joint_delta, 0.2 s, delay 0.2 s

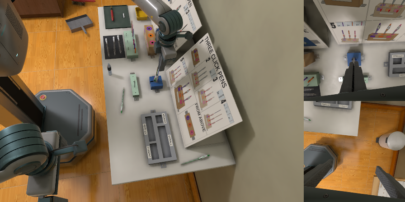R joints 28 113 -17 122 114 -90 23, 346 -534 287, 0 0 -100, 0 -100 0, 128. L joints 93 -1 -91 58 -87 90 -112, 699 -77 140, -1 0 -100, 16 -99 0, 2. Torso joints 662. Camera 528 -656 922, 12 46 -88, 99 -11 8

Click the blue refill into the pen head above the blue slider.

L496499498499498497500498
